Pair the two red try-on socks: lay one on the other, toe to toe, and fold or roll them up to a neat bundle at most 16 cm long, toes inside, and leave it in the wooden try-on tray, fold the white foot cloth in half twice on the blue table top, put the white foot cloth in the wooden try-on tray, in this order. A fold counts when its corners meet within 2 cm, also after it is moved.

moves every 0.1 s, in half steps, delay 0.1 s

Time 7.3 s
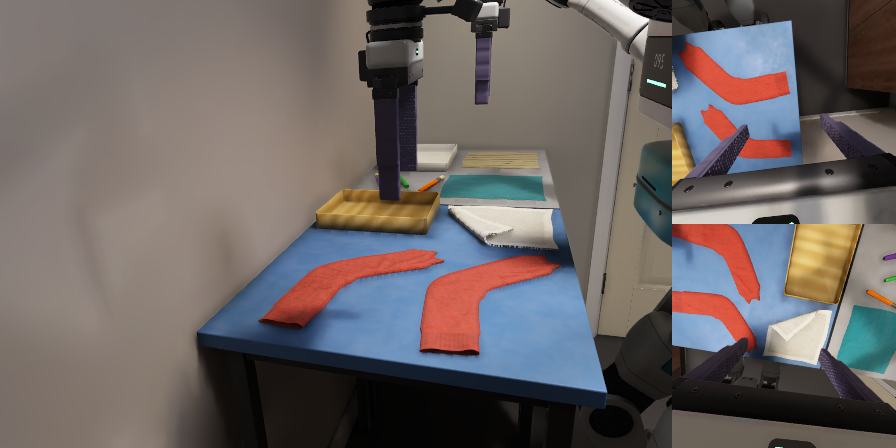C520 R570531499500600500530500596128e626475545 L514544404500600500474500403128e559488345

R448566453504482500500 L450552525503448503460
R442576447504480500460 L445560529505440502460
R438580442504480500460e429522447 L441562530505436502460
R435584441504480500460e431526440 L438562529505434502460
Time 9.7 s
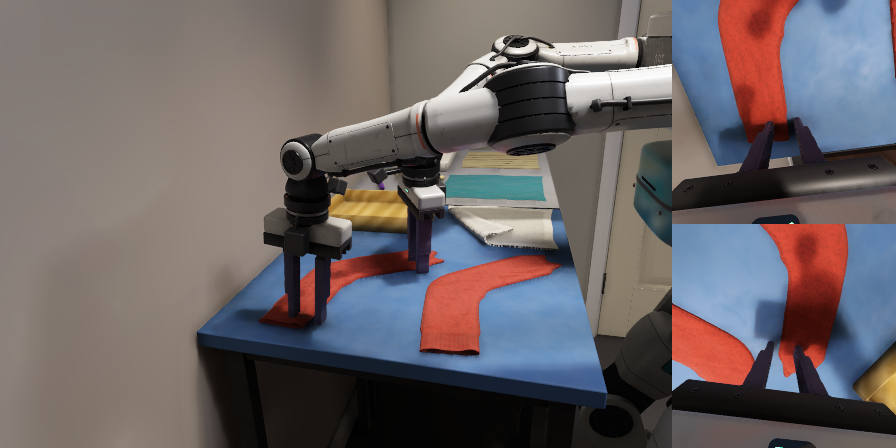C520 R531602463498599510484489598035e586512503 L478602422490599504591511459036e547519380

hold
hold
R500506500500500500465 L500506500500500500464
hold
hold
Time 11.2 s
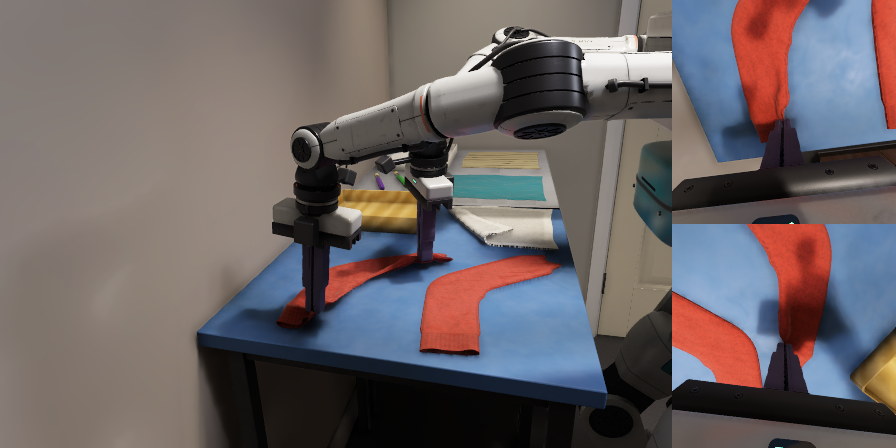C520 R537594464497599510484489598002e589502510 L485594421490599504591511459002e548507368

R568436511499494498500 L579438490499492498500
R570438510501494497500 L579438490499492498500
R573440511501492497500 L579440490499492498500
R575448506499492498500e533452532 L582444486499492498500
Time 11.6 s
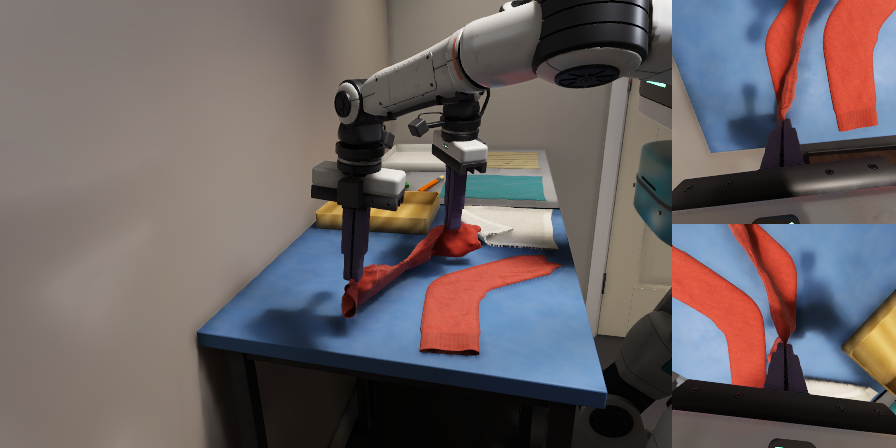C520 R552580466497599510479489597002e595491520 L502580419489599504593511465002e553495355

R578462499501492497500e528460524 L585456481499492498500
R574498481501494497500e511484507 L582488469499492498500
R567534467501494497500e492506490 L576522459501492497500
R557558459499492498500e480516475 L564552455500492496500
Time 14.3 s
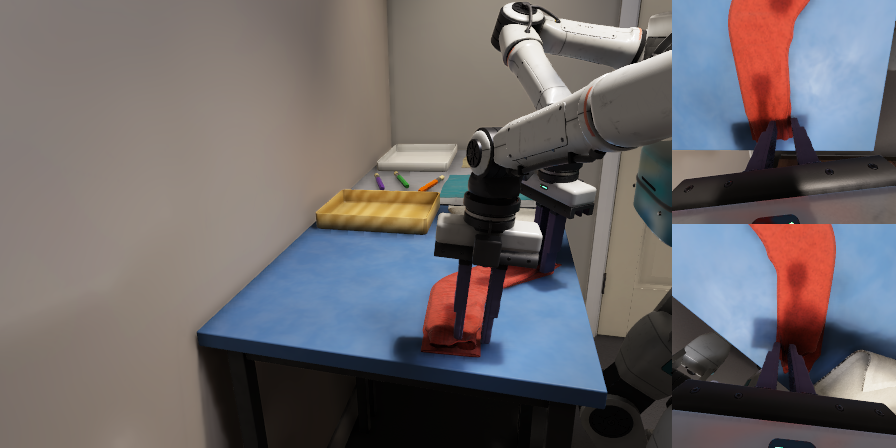C520 R585600449497599510470490595026e590496508 L539600397491600503596510475026e565506328

R500498500 L502498499
R506480498 L507482497
R511460502 L516466498
R508446527498504501500 L534458517501496502500
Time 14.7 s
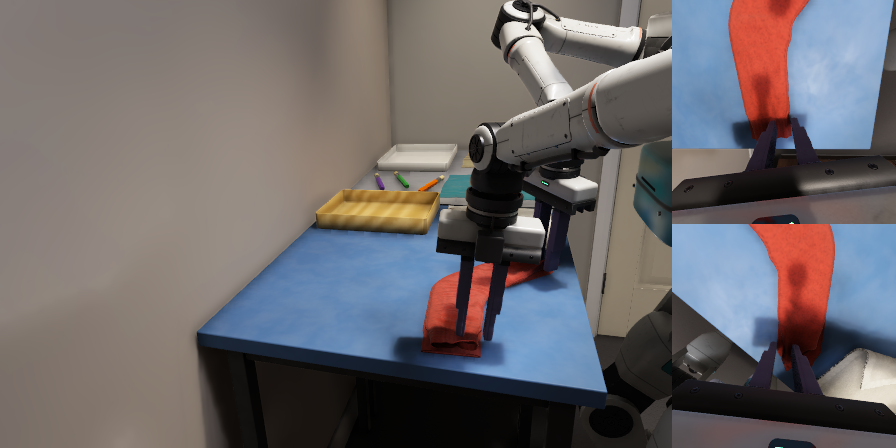C520 R587596449497599510470490595026e591494509 L540596397490600503596510475026e566505326

R502440557496510500500 L548458544500490500500
R493440586491518499500 L555466569500484500500
R487446599487524499500 L558476581500478500500e453466581
R484452602485526499500 L559480585500474500500
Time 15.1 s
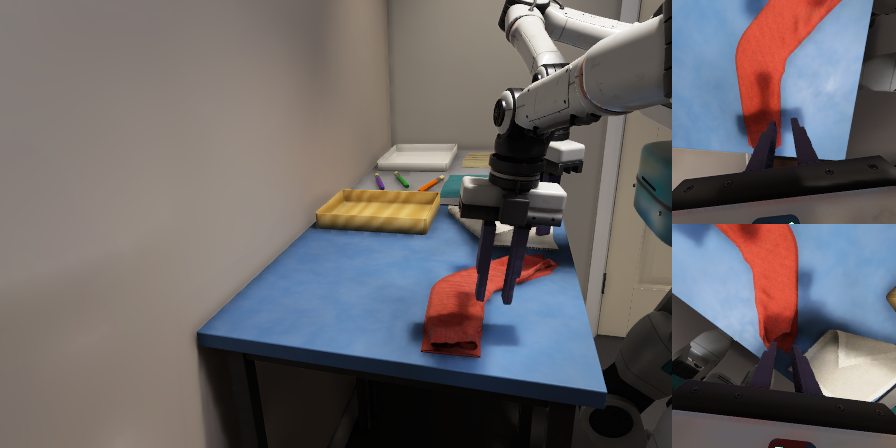C520 R585583465497600503481497598026e603488531 L552589410489599502598511486026e560500337

R481456603487526499500e598498609 L560480587500474500500
R470464603487526500500e595508590 L562486586500474500500
R458472601487526500500e585520573 L564492585500474500500
R448480600487526499500e570526555 L566502584502474499500
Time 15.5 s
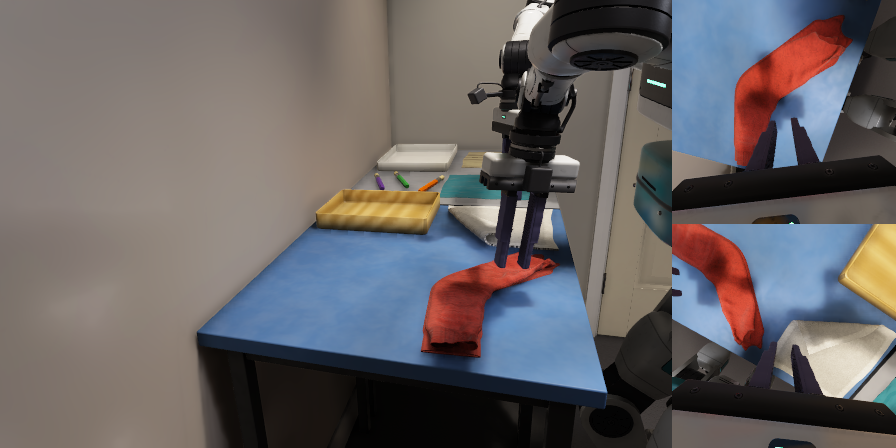C520 R579575488497600492501508600026e624490552 L565585429488599499599512505026e551494362

R439486600487526499500e556526541 L567510582502474499500
R436488598487528500500 L567514582503474501500
R437490596487528500500 L567516582501476502500
R443490587487524500500 L562516575502480499500
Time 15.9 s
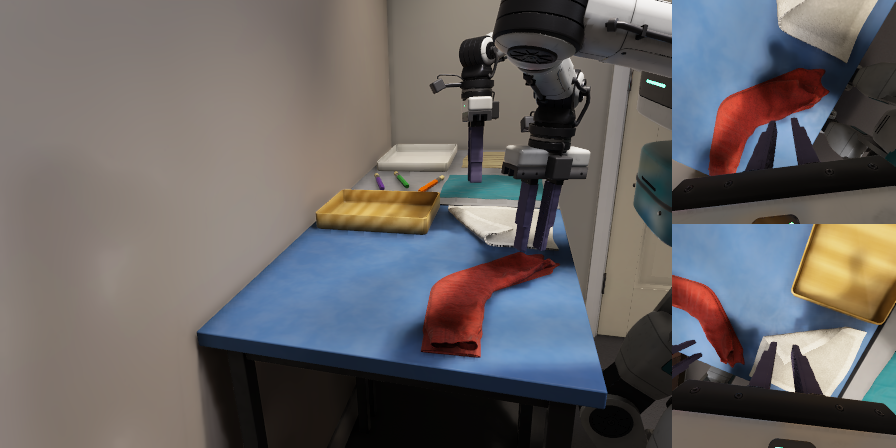C520 R566572509495598482521519596026e633496559 L580588446488599497596513524026e551495389

R450492578490520502500 L554514565502484499500
R462492559493516503500 L540510549
R474494539494512502500 L527506533
R486498520 L513504517
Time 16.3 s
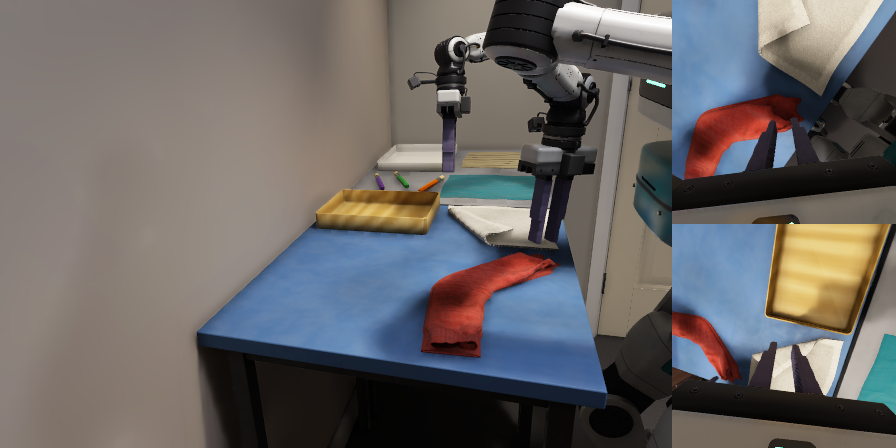C520 R557571522492597475532526591026e635499561 L589590458488599496594513531026e555498404

L504502505
L500500500
hold
L500504500500500500540
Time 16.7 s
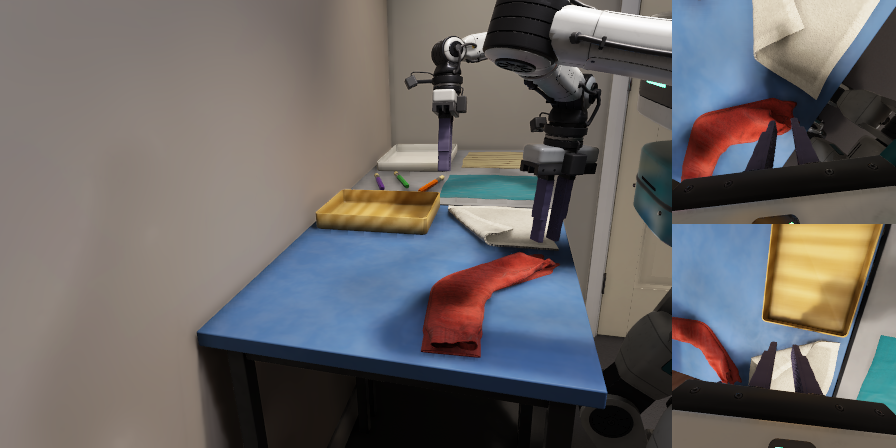C520 R557571523491597476533526591026e634499561 L590591458488599496594512531026e555498405

L500522494501498497500e500504500
L500540489e494514496
L498544490501498497500
L500540494501498497500
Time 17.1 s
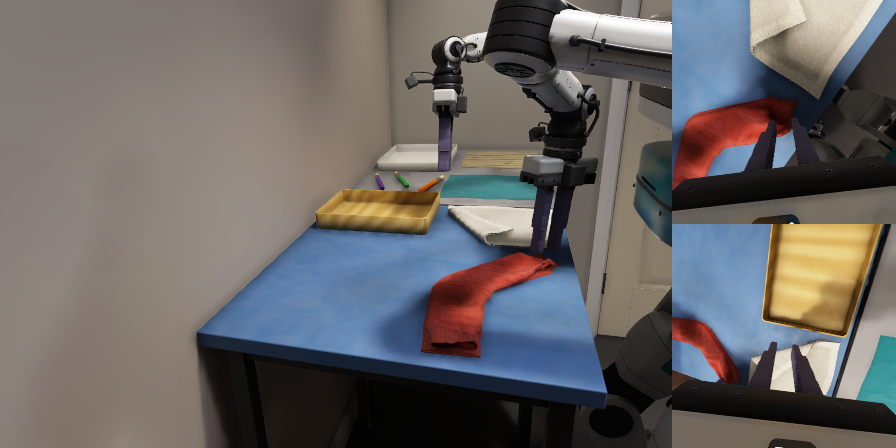C520 R557571523491597476533526591026e634499561 L590598457490599497594511532049e554501404

L499530496
L500520500
L500512500
hold
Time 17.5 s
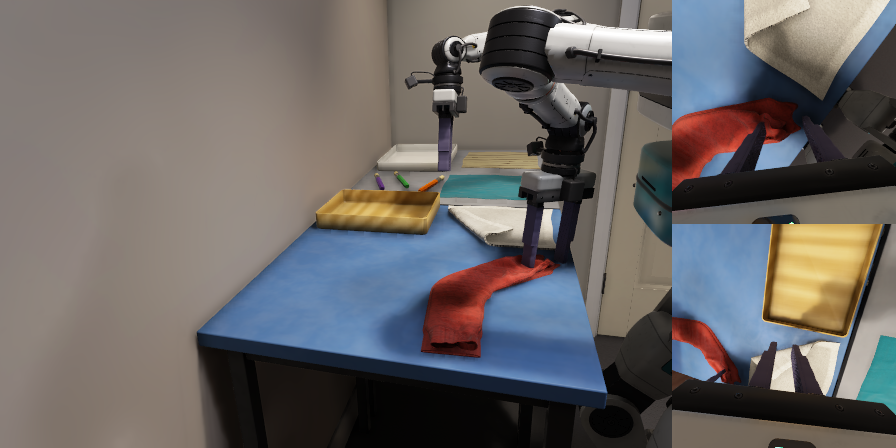C520 R557570523491597476533526591026e634499561 L590602456491600497594510532066e554504405

hold
L500504500500500500460
L500504500500500500460
L500504500500500500460
hold
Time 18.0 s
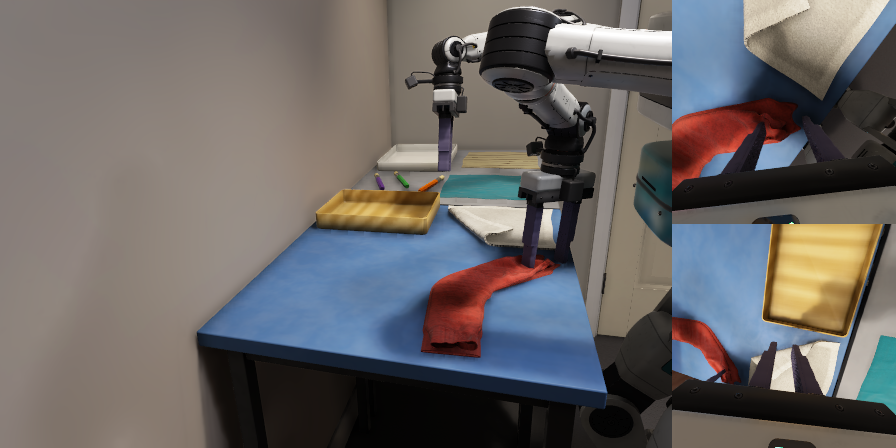C520 R557571523491597476533526591026e634499561 L590602456491600497594509532066e553504404

hold
hold
hold
L499504498499500503460
L499502498499500503490
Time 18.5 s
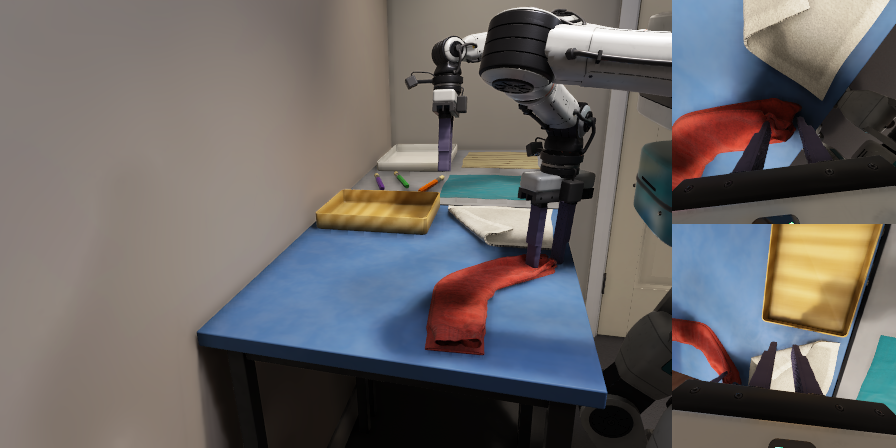C520 R557571523491597476533526591026e634499561 L590602456491600497594509532026e554504405

L502502499500500500491
L502502499499500498491
L502502499499500498491
L500502500500500500490
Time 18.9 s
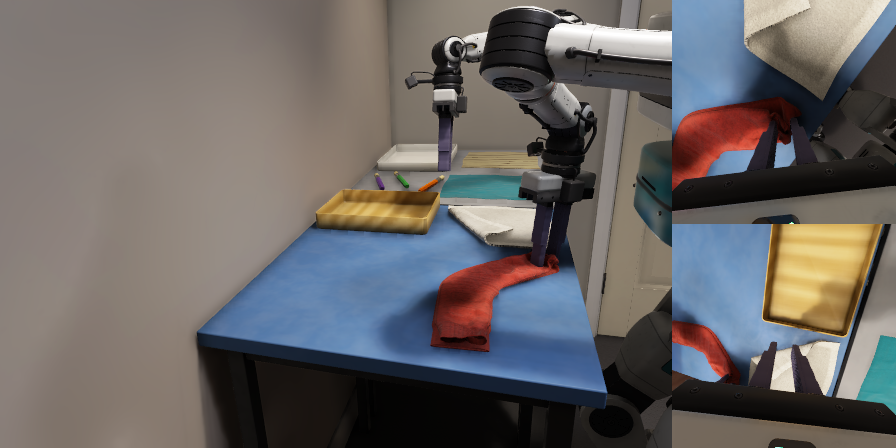C520 R557571523491597476533526591026e634499561 L590602456491600497594510532026e554504405

L500502500500500500490
L500502500500500500494
L499504498500500500492
L499502498500500500492
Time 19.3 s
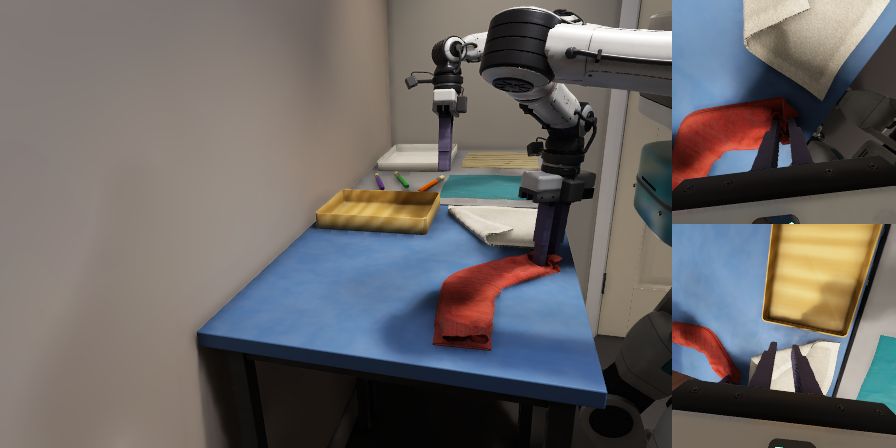C520 R557571523491597476533526591026e634499561 L590602456490599497594510532016e554504405

L499502498500500500492
L500504500
hold
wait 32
L492482495
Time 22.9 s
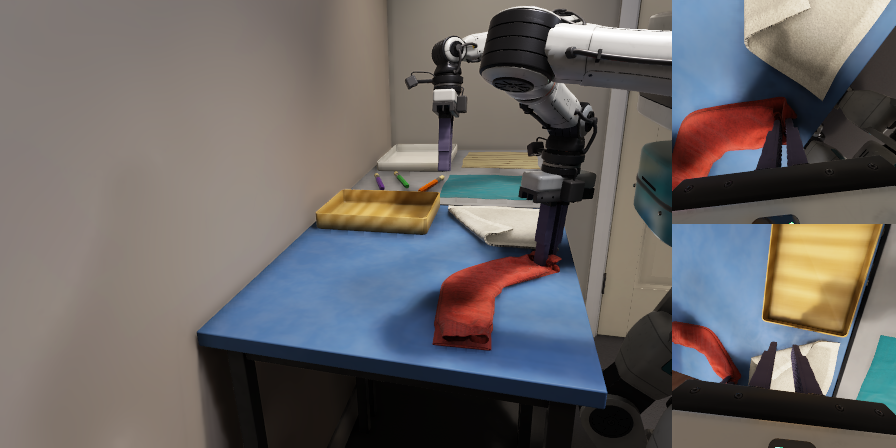C520 R557571523491597476533526591026e634499561 L590602456490599497594510532008e554504405

L482458485501498497500
L468438476508488493500
L456426467516478486500
L446426458522468479500
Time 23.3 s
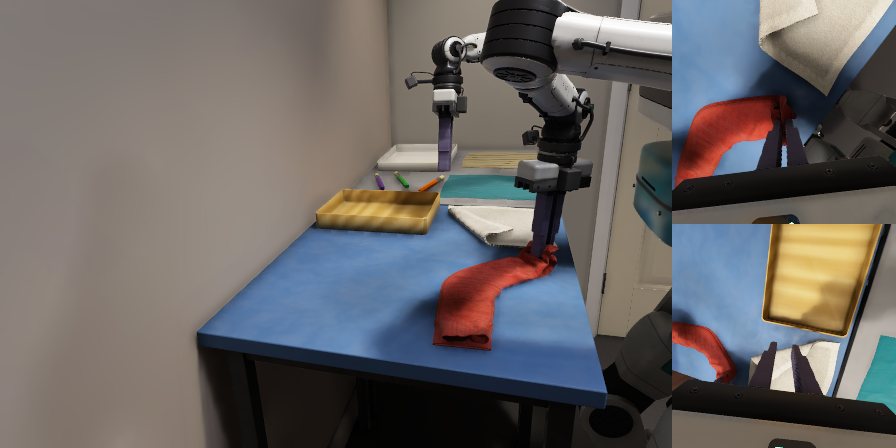C520 R557571523491597476533526591026e635499561 L585592453494600501592505538008e550498388

L440432454525460476500
L433442450526456473500
L427452446526456473500
L425468441526456473500
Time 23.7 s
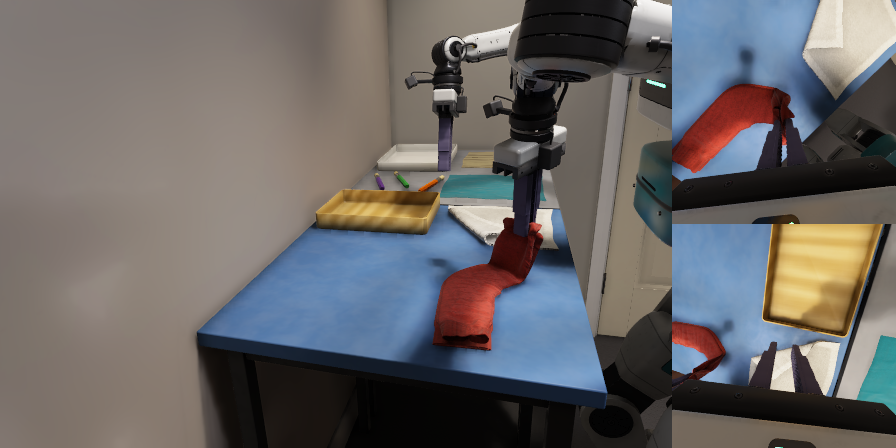C520 R557571523491597476533526591026e635499561 L571578442509597521575479562008e553501351

L422486439527456475500e559538365
L421508442527456475500
L424528445526458473500
L430550449526458473495
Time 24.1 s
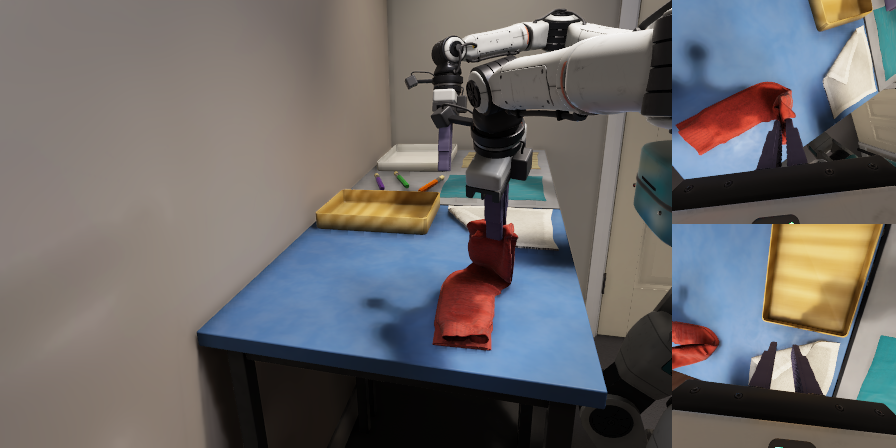C520 R557571523491597476533526591026e635499561 L554576430517588545546452575008e566511326

L438562455526460478500
L455564465516472486500
L470556477506486493500
L482542487
